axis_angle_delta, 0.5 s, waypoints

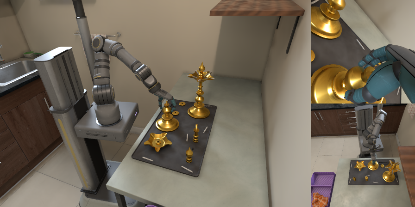R 393 0 106, 0 1 -100, 99 -16 0, 49, tips 13 8 105, 20 70 106, 5 70 106. Base. Camera 543 -799 660, -21 81 -54, 98 21 -6

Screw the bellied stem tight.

position: 0.0 -0.2 -0.4; rotation: -0.01 -0.01 1.00 70.4; gripper: 4.8; thumb: -0.1 0.1 0.0; index: 0.0 0.0 0.0; middle: 0.1 0.0 0.0
base: 0.0 0.0 0.0
